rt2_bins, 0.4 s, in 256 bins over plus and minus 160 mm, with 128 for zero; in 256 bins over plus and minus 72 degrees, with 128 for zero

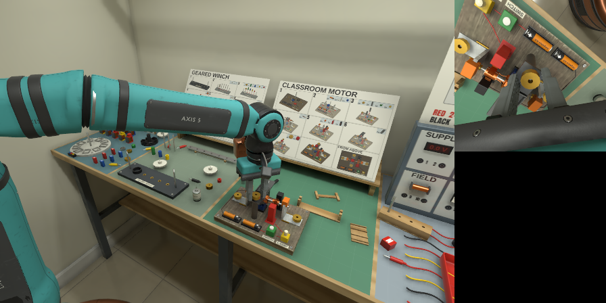R 437 -441 107, 0 0 -100, -53 85 0, 32. Camera -124 -495 558, 85 21 -49, 25 -97 1

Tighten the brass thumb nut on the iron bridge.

0 128 128 128 128 128 214 181
